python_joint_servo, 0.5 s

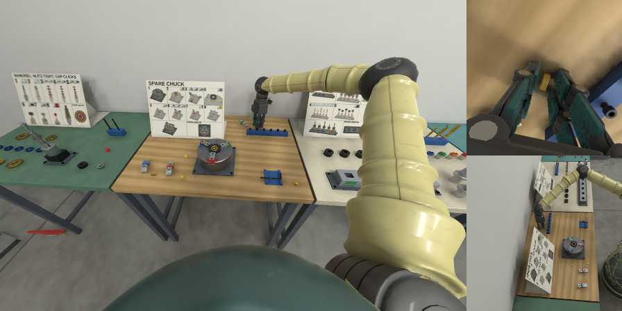R joints 114 41 47 78 -66 -70 112, 881 -382 883, 0 0 -100, -100 -6 0, 22. Torso joints 575. Base. Head -15 45. Camera 129 -22 1426, 68 -18 -71, -26 -97 0
arm.servo_j([1.991, 0.721, 0.827, 1.356, -1.148, -1.216, 1.951])
arm.gripper.move(0.022)
torso.move(0.575)
base.move(0.000, 0.000, 0.000)
head.move(-0.261, 0.785)

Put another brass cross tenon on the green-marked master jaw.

arm.servo_j([1.981, 0.725, 0.838, 1.356, -1.158, -1.217, 1.953])
arm.gripper.move(0.000)
head.move(-0.259, 0.784)
